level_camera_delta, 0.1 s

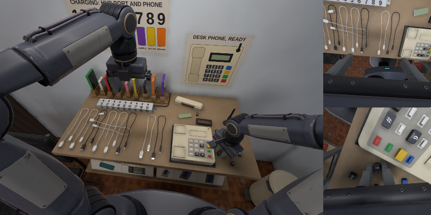R 268 633 281, 0 100 0, -46 0 89, 21. L -104 344 382, 0 100 0, 99 0 -12, 110. Base. Camera 1511, 0 75 66, 100 0 0

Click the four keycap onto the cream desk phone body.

R500500500500500500479 L500500500500500500500 B500500500
